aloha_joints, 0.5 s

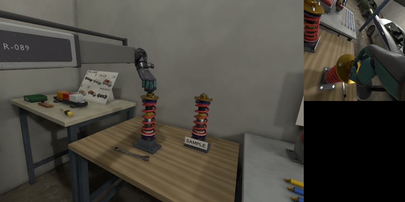R joints 3 93 308 -33 -112 115, 781 -144 316, 0 0 -100, -59 -81 0, 0, tips 18 33 104, 18 63 105, 7 33 70, -8 29 64, -17 31 57. Torso joints 690. Camera 48 -447 454, 91 35 -22, 37 -93 5
[0.058, 1.629, 0.308, -0.580, -1.955, 2.012, 0.00, 0.018, 0.033, 0.104, 0.018, 0.063, 0.105, 0.007, 0.033, 0.070, -0.008, 0.029, 0.064, -0.017, 0.031, 0.057, 0.690]

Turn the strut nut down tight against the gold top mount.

[0.065, 1.642, 0.211, -0.609, -1.439, 1.268, 0.06, 0.018, 0.029, 0.104, 0.018, 0.068, 0.105, 0.007, 0.032, 0.070, -0.008, 0.029, 0.063, -0.017, 0.031, 0.057, 0.690]
